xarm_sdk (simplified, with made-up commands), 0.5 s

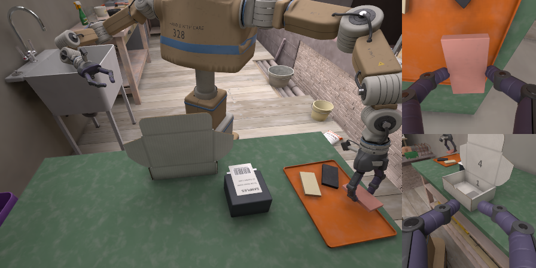R 405 -216 248, 10 96 -25, 99 -11 -1, 22, tips 0 -20 146, 0 19 147. L 342 719 67, 20 24 -95, -77 64 0, 44, tips 0 28 146, 0 -32 146. Base. Camera 855 500 615, -63 -41 -66, -50 86 -5
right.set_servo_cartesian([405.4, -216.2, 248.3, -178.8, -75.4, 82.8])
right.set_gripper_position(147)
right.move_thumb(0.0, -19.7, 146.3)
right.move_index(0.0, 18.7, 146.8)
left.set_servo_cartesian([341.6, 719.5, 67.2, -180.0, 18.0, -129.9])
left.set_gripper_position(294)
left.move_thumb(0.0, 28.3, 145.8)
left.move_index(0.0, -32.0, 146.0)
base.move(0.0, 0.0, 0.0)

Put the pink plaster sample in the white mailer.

right.set_servo_cartesian([406.1, -215.7, 248.2, -178.8, -75.4, 82.8])
right.move_thumb(0.0, -20.0, 145.6)
right.move_index(0.0, 19.1, 146.9)
left.set_servo_cartesian([342.4, 704.1, 108.7, -180.1, 17.9, -130.1])
left.set_gripper_position(195)
left.move_thumb(0.0, 16.3, 142.8)
left.move_index(0.0, -15.4, 142.2)
base.move(-0.1, 0.2, 0.0)
